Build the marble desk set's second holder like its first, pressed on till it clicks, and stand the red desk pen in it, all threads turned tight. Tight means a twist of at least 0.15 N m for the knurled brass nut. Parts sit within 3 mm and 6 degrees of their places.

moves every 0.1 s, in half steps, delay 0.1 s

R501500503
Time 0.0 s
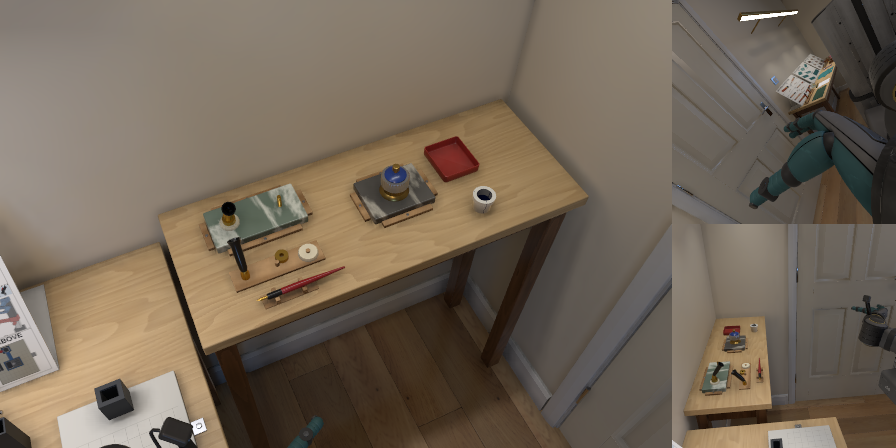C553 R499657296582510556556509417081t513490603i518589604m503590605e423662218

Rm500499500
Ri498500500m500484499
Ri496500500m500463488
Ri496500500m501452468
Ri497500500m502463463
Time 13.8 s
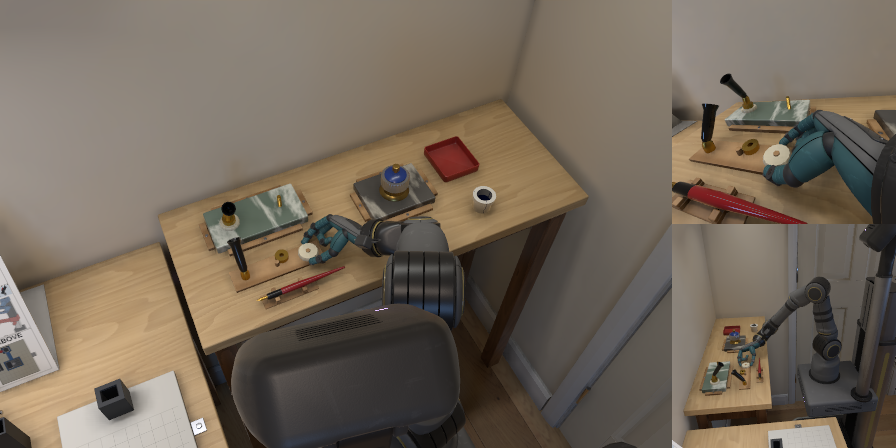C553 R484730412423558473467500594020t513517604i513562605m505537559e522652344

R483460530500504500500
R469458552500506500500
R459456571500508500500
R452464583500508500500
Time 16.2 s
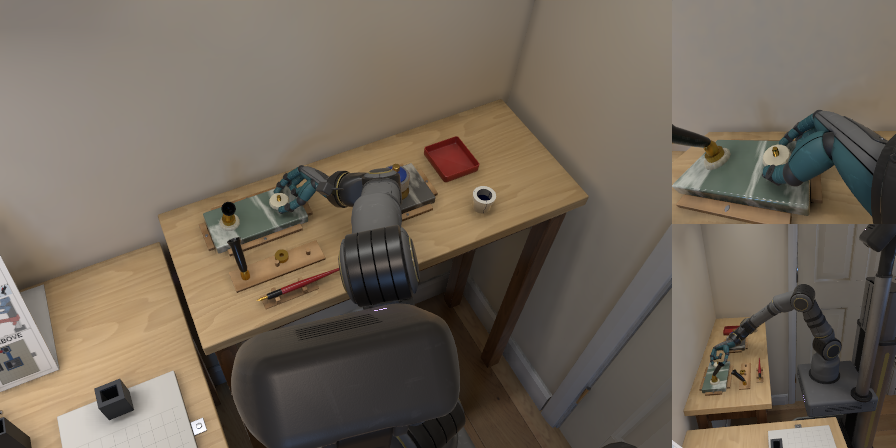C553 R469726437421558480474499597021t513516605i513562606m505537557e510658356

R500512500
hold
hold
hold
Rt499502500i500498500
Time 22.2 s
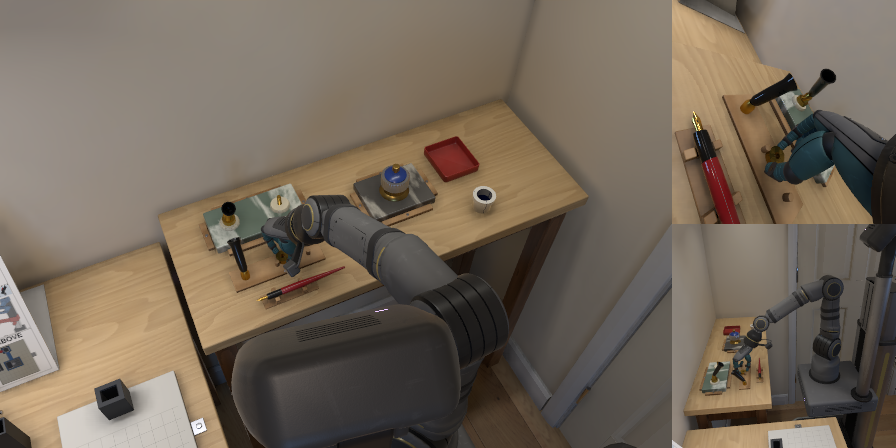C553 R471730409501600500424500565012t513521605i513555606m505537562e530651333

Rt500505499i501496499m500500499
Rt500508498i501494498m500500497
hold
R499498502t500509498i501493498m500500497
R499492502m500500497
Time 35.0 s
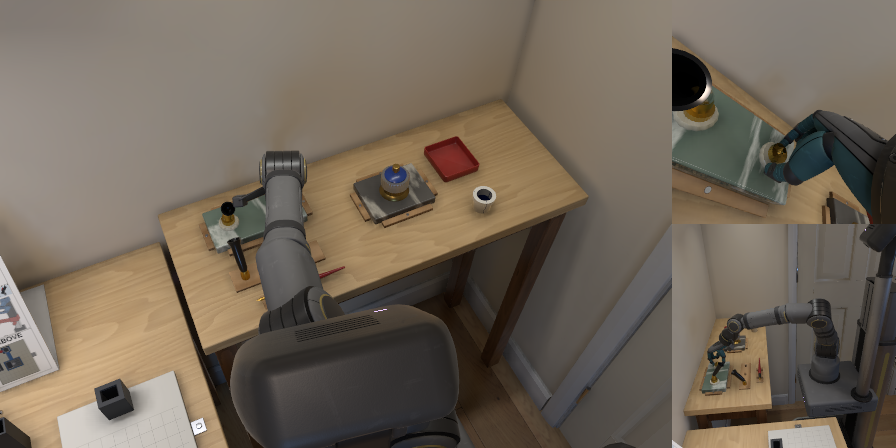C553 R469725437501600498472502596015t513520604i512559605m506536556e492661338

R496494500502356504500i501500500
R499494502500354504500i501500500
R501496503500354504500m500500501e484556611
R502498504498354503500m500500503
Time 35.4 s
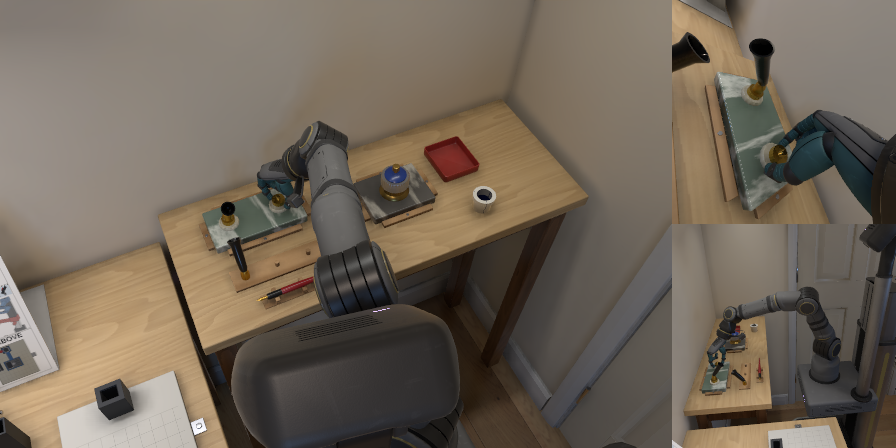C553 R468725436502600500410502544016t513520604i513559605m506536557e503659352

R502500501498354503500m500500504
R504502500497362501500
R506504499497402501500
R506504499496446500500m500500501
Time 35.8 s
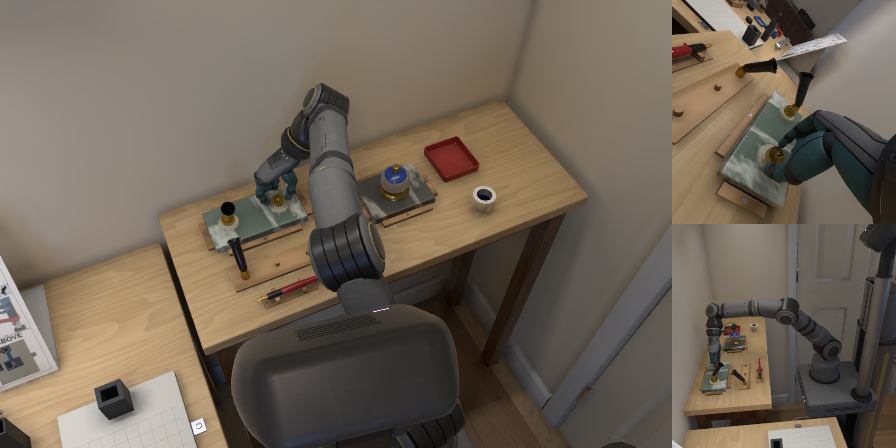C553 R468724437501600502407501463016t513520604i513560605m506536561e500672371

hold
hold
hold
hold
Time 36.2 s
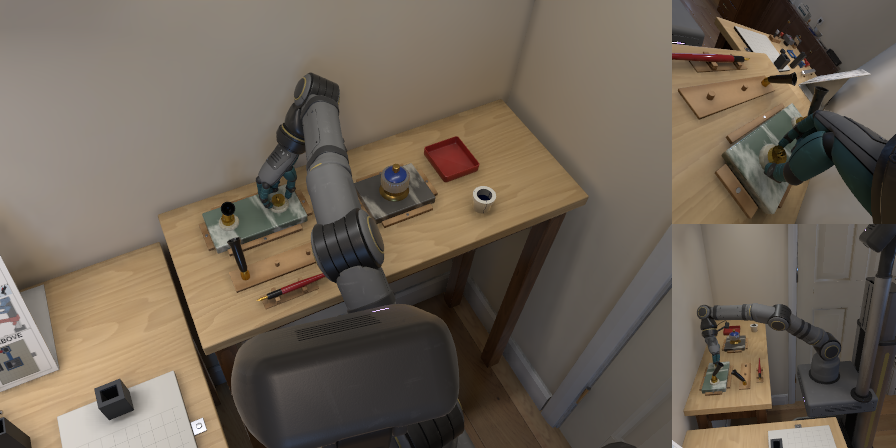C553 R468724437501600500418501442016t513520604i513560605m506536562e501678377

R500498500500502500500t500505500i500495500
R500498500500506500500
R500498500500512500500i500495500
R502500501500524500500t500502499i500498499
R502500501500560500500t500506498i501494498m500500499e495452452
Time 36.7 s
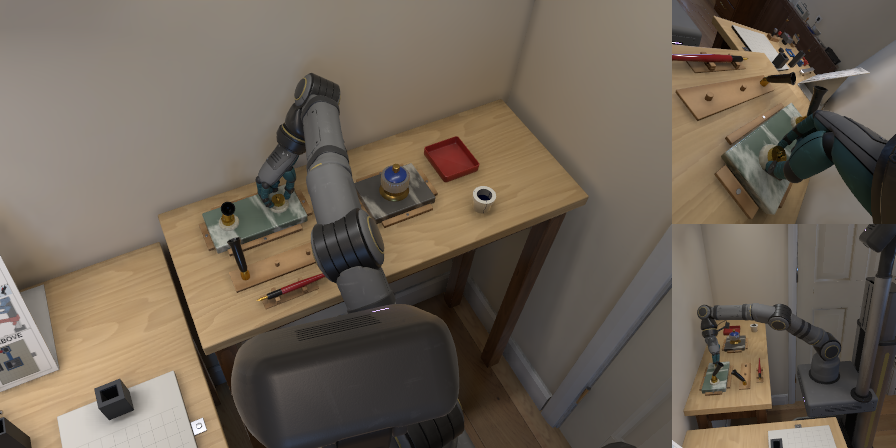C553 R468724436501600500417501445012t513522605i513557606m506536562e501677377

R502500501502598501500t500509498i501491498m500500497
R503498499502626501500t501506499i501494499
R503498499502640501500t501503500i500497500m500500497
R503498499500644500500t502504499i500496499m500500497e520434384
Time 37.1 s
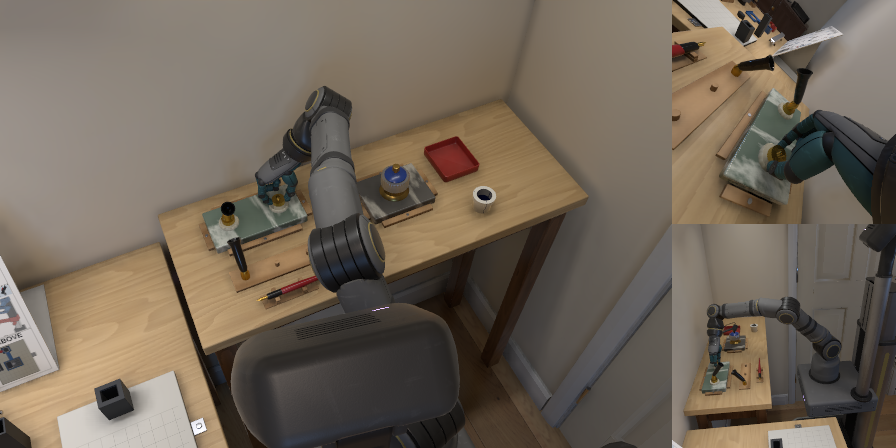C553 R468725437501600500401501488010t512523604i513555605m506536560e500667366

R503498499500644500500t502506499i500495499
R503500499502644501500t502507498i500493498m500500497e503468402
R504502500502642501500t502507498i501492497
R502502501502642501500t502507498i502490497m500500498e409528413
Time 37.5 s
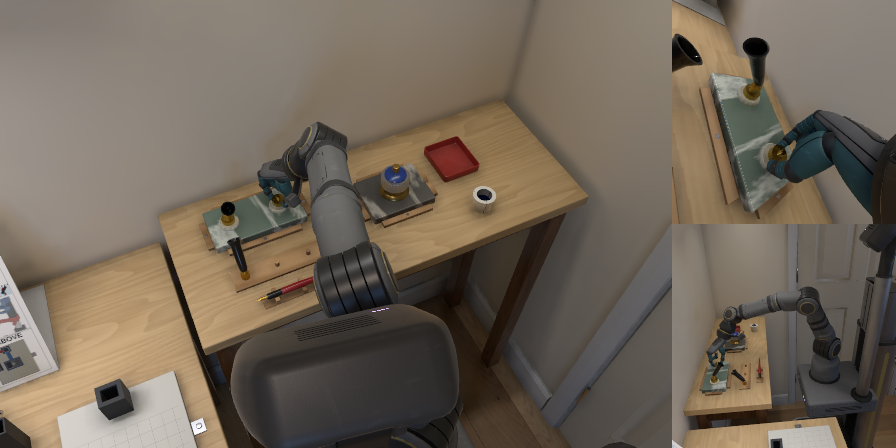C553 R468725436501600499425502566009t512525604i513557605m506536556e503657348

R502498501503642499500m500501498
R500496500504644498500i501490498
R500496500505644496500
R499496502505644496500t500507498i500489497m500501499
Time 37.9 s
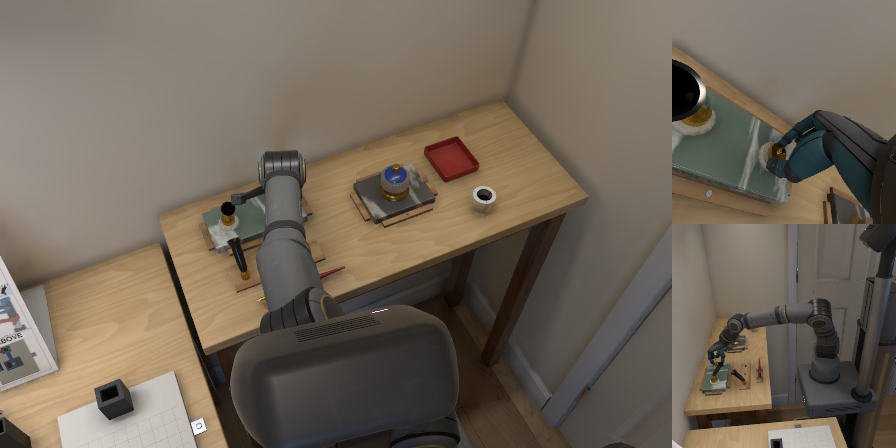C553 R469725436499600498497502600009t514525604i514556605m506537554e485665335

R499498502502644497500t499506499i500491498
R500498500501646498500t500508498
R501500498501638498500i501491498
R504500498501600498500t502510497i501489497
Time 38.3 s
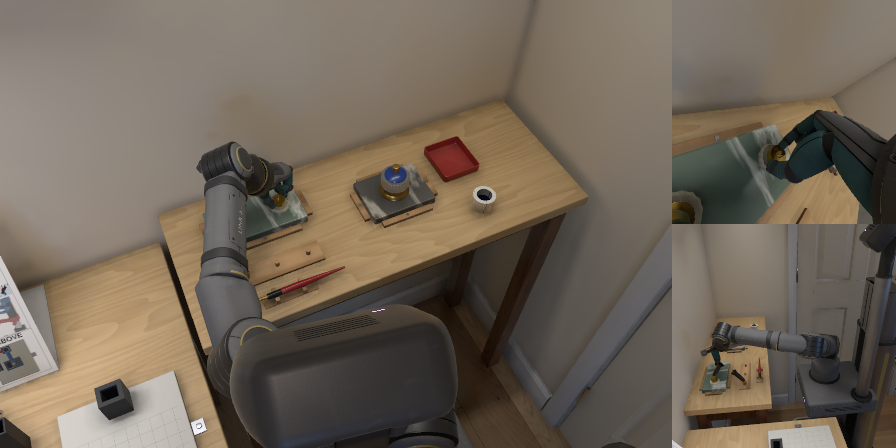C553 R468724437499600500572501569010t512524604i513556605m506538553e468687340

hold
hold
Rt501509498i502491498
Rt501510497i502490497
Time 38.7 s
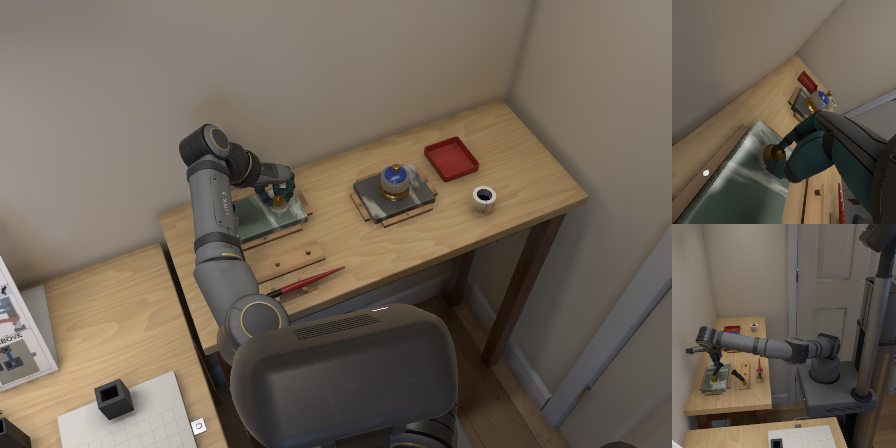C553 R468725436500600501595499532010t514524604i513555605m506538553e468693352

hold
R502498501498494499500t500505499i500495499
R500498500500486500500t499500500i499500500e493502488
R500498500500458500500t500499500i500501500
R500498500500418500500t500498500i500502500
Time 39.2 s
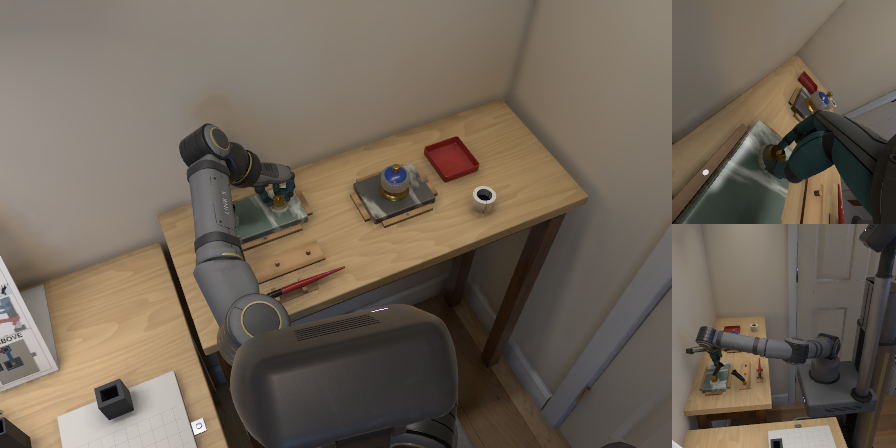C553 R468725437501600500594499535011t514523604i513556605m506538553e468693351

R502498501500384500500t500498500i500502500
R503498499500364500500t500498500
R503500499500358500500i500501500e567386429
R503502499501356498500t500498500m500499502
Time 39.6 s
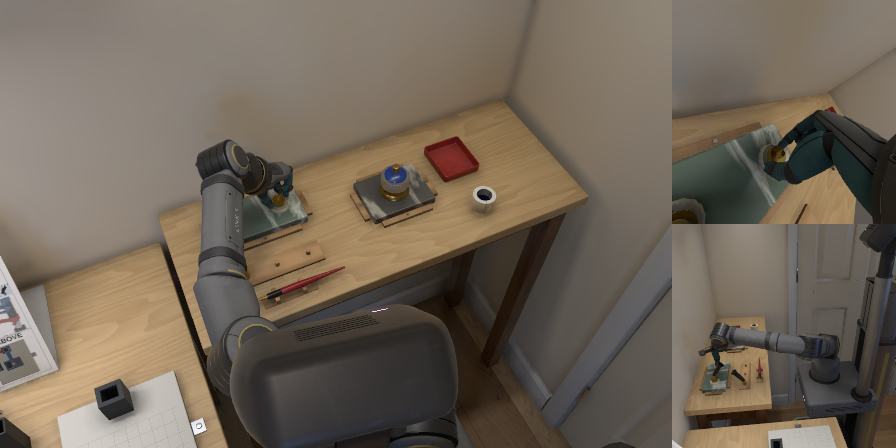C553 R468724437500600500561501579015t514521604i513558605m506538553e469684337

R504504500501356498500t499498500m500499505
R504504500500356500500
R502500501502356501500m500500505
R500494500502356504500i500501500m500500505e617456580
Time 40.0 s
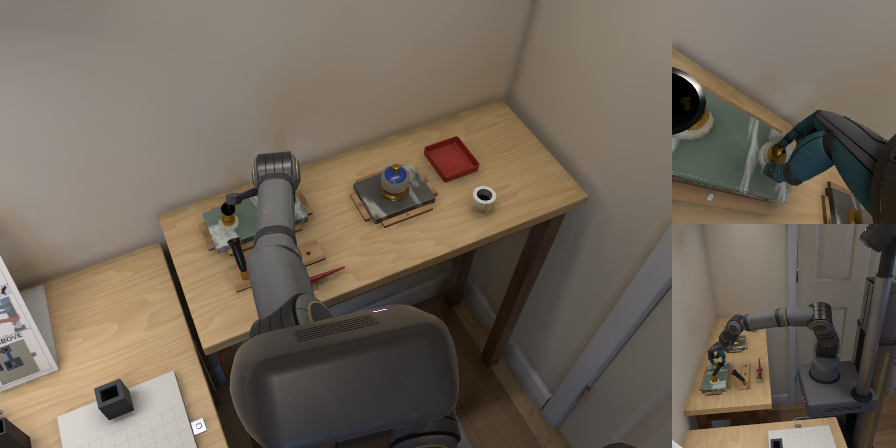C553 R469725436501600498482502598016t513519604i512559605m506537557e489662337

R496492500502354504500m500499503
R496494502502354504500i501500500m499500502
R498494503501354503500
R501496503500354504500
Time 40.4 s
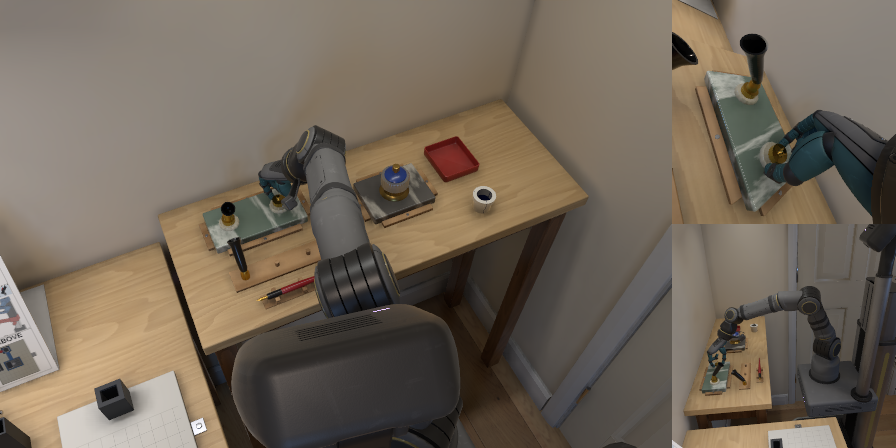C553 R469725436503600500415502553017t513519604i513560605m506536561e503658350

R502498501498354503500m500500501
R503500499496354502500e486598622
R504502500496380502500
R504504498496424502500
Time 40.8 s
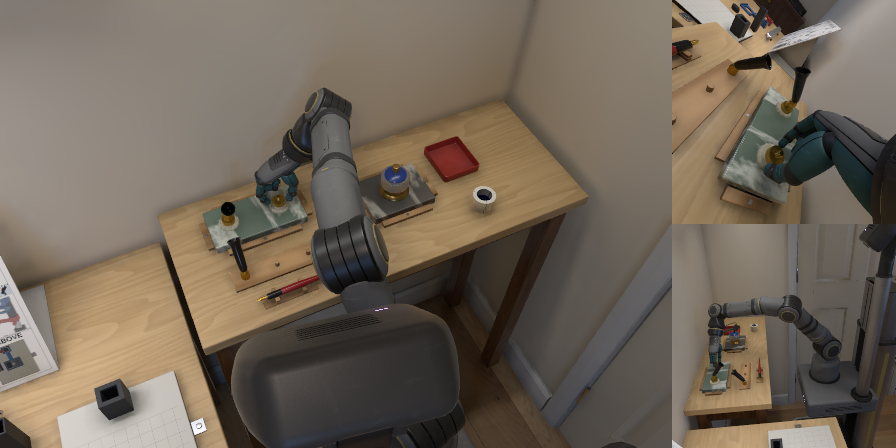C553 R468724437501600502404502472017t513519604i513560605m505537562e501669369

R504502498
hold
hold
hold
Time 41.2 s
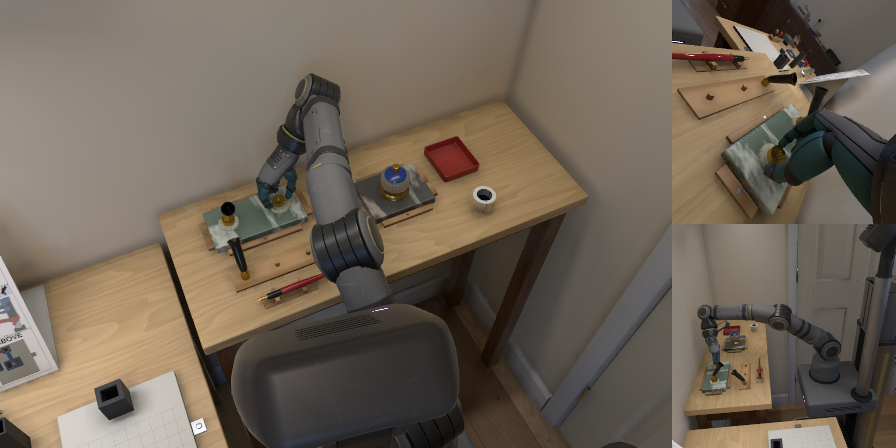C553 R468725436500600501418500443017t513519604i513560605m505536562e500677377

R502498501498502499500t500502500i500498500
R502498501500506500500t500504500i500495500
R502500501500510500500t500504500
R500500500500522500500t500504500i500495500
